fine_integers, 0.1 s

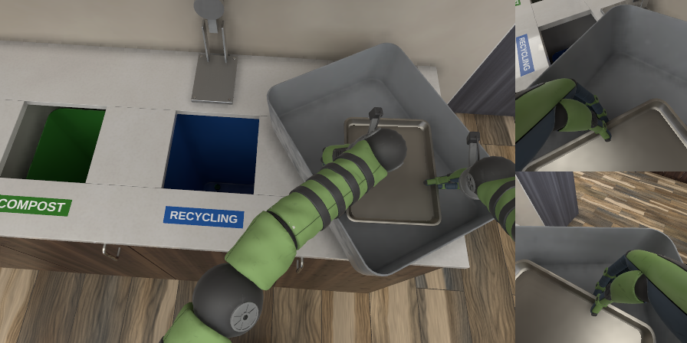R 724 -403 983, 27 38 -88, 13 -92 -36, 2, tips 15 33 147, 22 51 144, 7 49 145. L 769 -205 978, 28 -43 -86, -11 -90 41, 1, tips 16 -37 147, 23 -54 144, 6 -52 144. Camera 363 7 1792, 41 2 -91, 7 -100 1
72440,-40313,98344,-27223,-1144,-4091,183,1483,3309,14663,2228,5086,14357,688,4897,14464,76932,-20473,97849,26688,-693,4153,90,1576,-3745,14650,2294,-5444,14391,642,-5226,14397

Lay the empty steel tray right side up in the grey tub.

72351,-40498,94315,-26959,-1071,-4039,0,1716,6307,14152,1973,3579,13644,529,3603,13758,76992,-20402,94393,26963,-747,4132,0,2067,-6648,14036,2072,-4118,13841,528,-3557,13424
